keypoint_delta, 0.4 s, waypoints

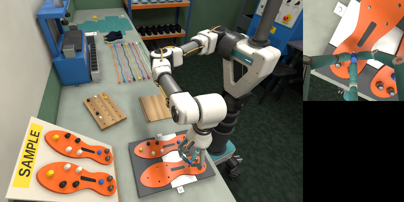R 166 625 336, 0 100 -1, -27 1 96, 11, tips 0 -12 199, 12 6 199, -9 5 199. Base. Camera 1529, 1 67 74, 100 -2 0

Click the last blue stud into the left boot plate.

R500510499497500513503500491t500507498i490494497m511495496 B500501500
